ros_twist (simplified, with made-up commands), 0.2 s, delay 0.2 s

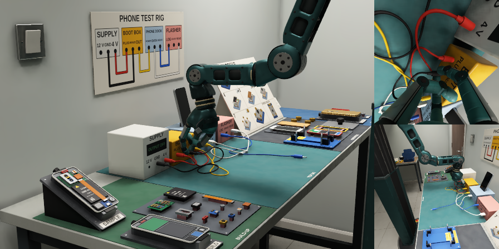R 483 62 40, 44 -3 -90, 90 -7 44, 20, tips 0 29 107, 9 5 153, -13 8 154. Base. Camera -381 1265 454, 57 -79 -22, -81 -59 -1

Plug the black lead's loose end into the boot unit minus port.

twist: {linear: {x: 0.006, y: -0.002, z: 0.000}, angular: {x: -0.01, y: -0.16, z: 0.06}}
gripper: {position: 0.005}
thumb: {thumb_x: 0.000, thumb_y: 0.000, thumb_z: 0.000}
index: {index_x: 0.000, index_y: 0.000, index_z: 0.000}
middle: {middle_x: 0.000, middle_y: 0.000, middle_z: 0.000}
cmd_vel: {linear: {x: 0.000, y: 0.000}, angular: {z: 0.00}}
